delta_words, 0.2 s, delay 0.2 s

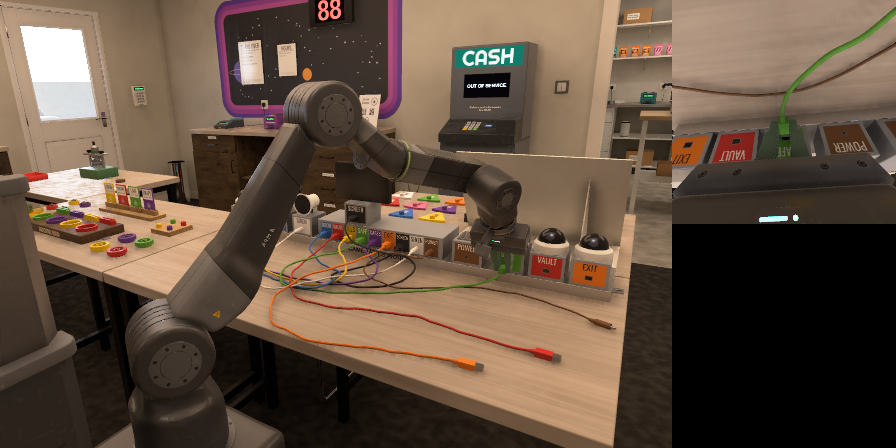R 358 395 938, 28 87 41, -83 0 55, 14. Base. Camera 453, -1 29 96, 100 3 0

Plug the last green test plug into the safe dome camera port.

R right 2 away 3 tipaway 0 close 14 B500500500
